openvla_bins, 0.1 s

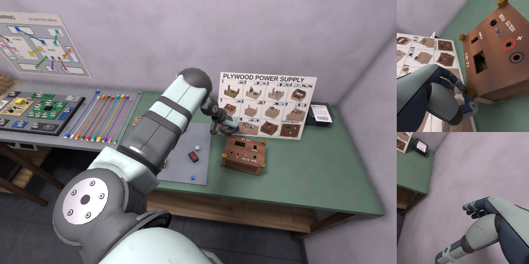R 520 276 54, 0 62 79, 69 -57 45, 81, tips 13 -10 103, 18 89 104, 3 90 105, -11 90 102. L 139 10 852, 0 61 79, -99 12 -10, 5, tips 18 -27 90, 15 -52 92, 6 -38 52, -8 -36 47. Base. Head 43 52. Camera 763, 0 -62 -79

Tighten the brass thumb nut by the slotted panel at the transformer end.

128 128 128 128 128 128 255 128 128 128 128 128 128 128 128 128 128 128 128 128 128 128 128 128 128 22 127 129 128 128 128 128 128 128 128 128 128 128 128 128 128 128 128
